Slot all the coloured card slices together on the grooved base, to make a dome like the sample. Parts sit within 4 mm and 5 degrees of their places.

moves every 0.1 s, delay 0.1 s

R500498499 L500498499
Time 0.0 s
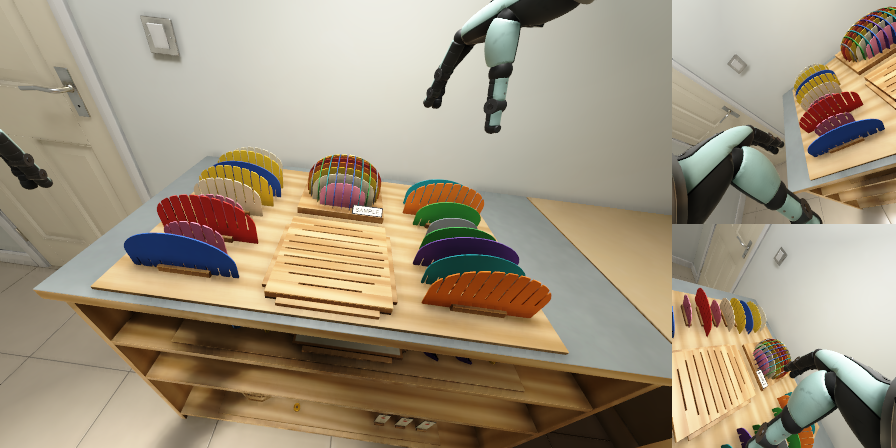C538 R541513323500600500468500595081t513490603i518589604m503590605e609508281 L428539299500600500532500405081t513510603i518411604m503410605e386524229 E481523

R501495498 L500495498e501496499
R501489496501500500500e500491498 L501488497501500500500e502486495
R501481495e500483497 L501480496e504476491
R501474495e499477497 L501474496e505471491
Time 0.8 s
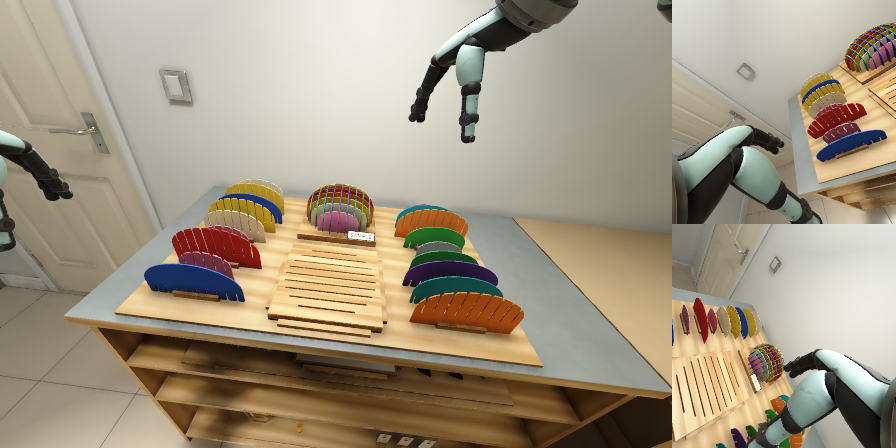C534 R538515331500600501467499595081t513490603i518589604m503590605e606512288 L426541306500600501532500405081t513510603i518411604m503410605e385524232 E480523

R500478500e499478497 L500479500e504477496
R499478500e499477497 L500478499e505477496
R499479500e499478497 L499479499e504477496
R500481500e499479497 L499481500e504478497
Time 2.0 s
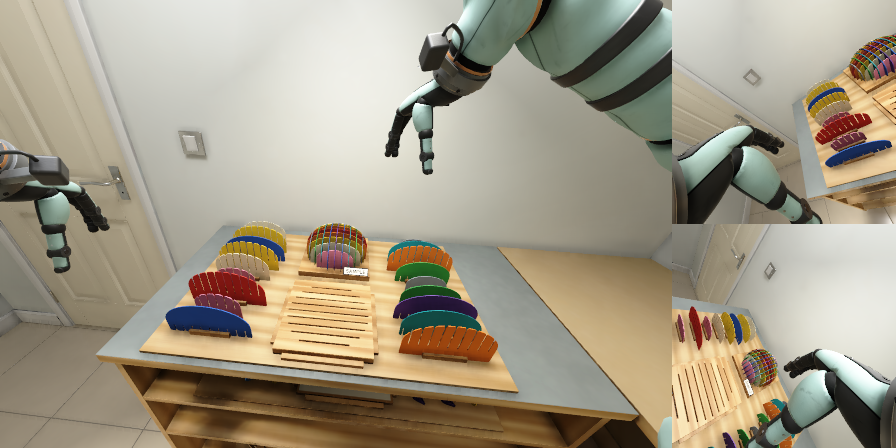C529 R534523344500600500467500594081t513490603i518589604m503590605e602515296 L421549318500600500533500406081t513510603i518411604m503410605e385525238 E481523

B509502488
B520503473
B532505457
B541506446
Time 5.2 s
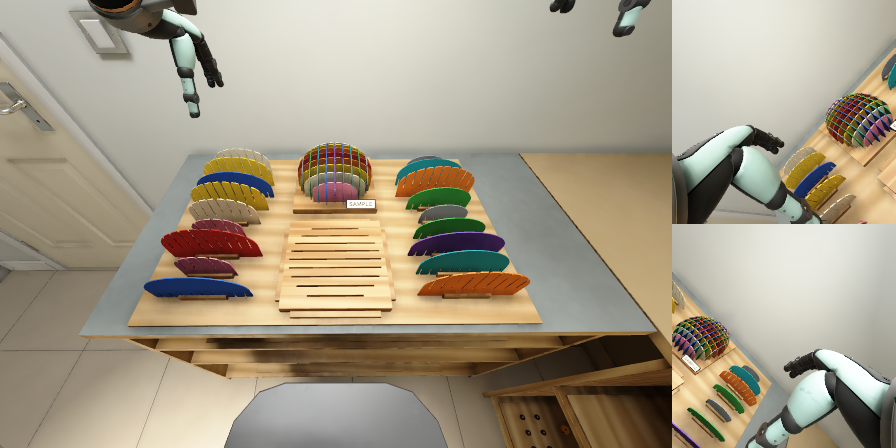C551 R571514332500600500500500600081t513490603i518589604m503590605e619506264 L456540344500600500500500400081t513510603i518411604m503410605e396517281 E500544

hold
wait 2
R497500499500500502500
R493501501499500505500
R487503502499500509500e499502504 L500499499
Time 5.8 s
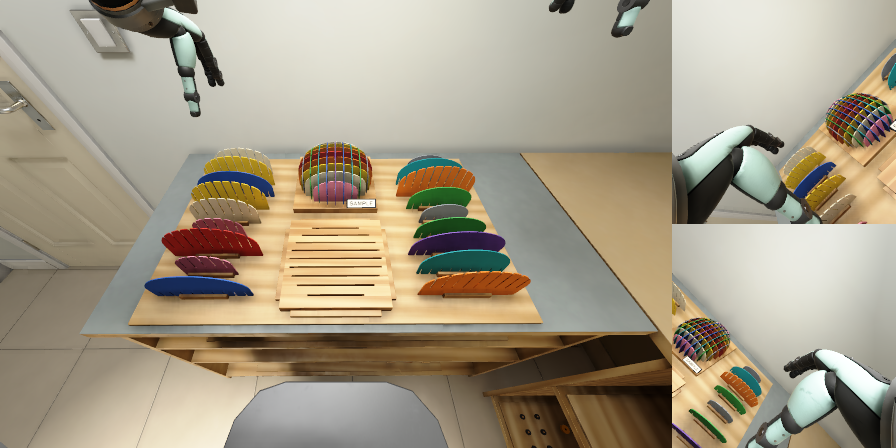C551 R570515332498600500500500600081t513490603i518589604m503590605e620506264 L456540344500600500500500400081t513510603i518411604m503410605e396517281 E500545

R480505503498501514500e499502504
R473506503496502520500e499504505
R467505503494503525500e500506506
R462503502492504531500e500508508
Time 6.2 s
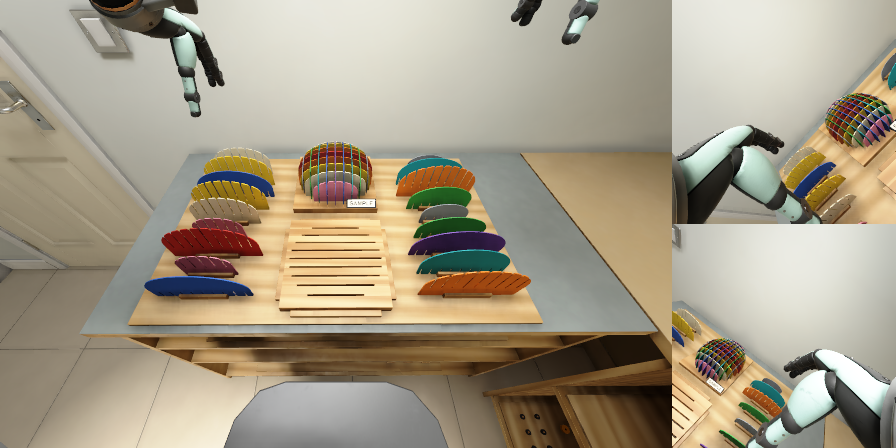C552 R560517333474596495502506600081t513490603i518589604m503590605e619507266 L457540344500600500500500400081t513510603i518411604m503410605e396517281 E500545

R457499501488506537500e501510508
R455494501483509543500e500510509
R455486502477512548500e500511509
R460478505470515553500e501513509
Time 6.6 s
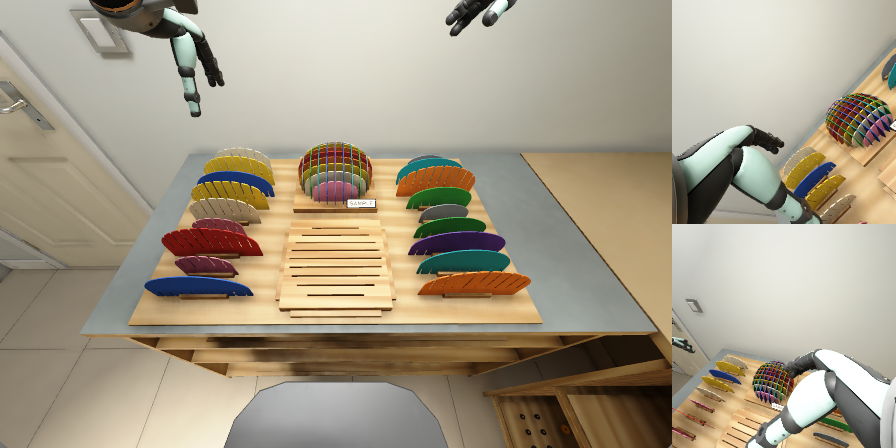C551 R539515334424563484503529596081t513490603i518589604m503590605e619511269 L457540344500600500500500400081t513510603i518411604m503410605e396517281 E500545

R469472511463517556500e501515510
R481468519456519559500e501516510
R495469529449520561500e501517510
R511475540444521563500e501518510
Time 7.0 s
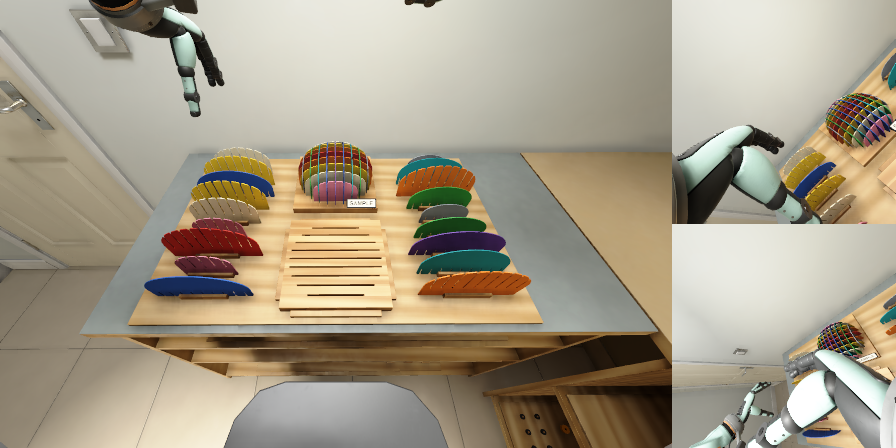C552 R527500342403476497480574564081t513490603i518589604m503590605e620516273 L457540344500600500500500400081t513510603i518411604m503410605e396517281 E500545

R526487550440521565500e501518509
R539500557439521566500e499517510
R548514559439521566500
R552529555441522567500
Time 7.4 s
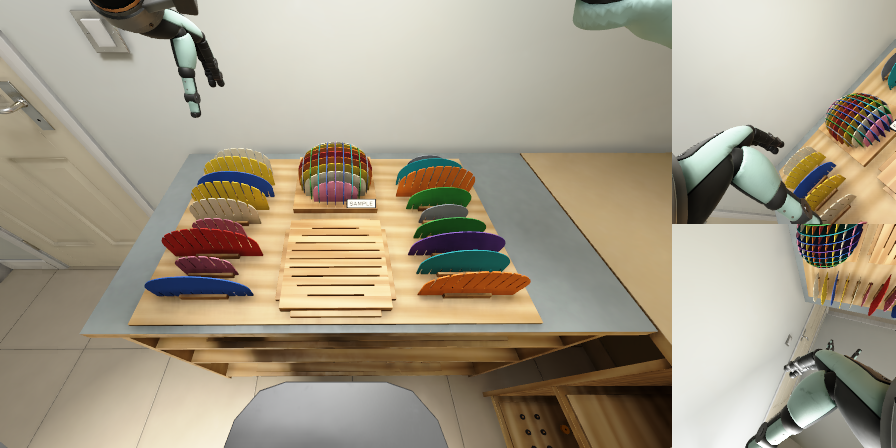C551 R542496367466436569419557512081t513490603i518589604m503590605e620523276 L457540344500600500500500400081t513510603i518411604m503410605e396517281 E500545

R552543547444523567500e495518512
R547555535448524564500e496513511
R540563522452525560500e496512508
R531567510456526555500e495512509
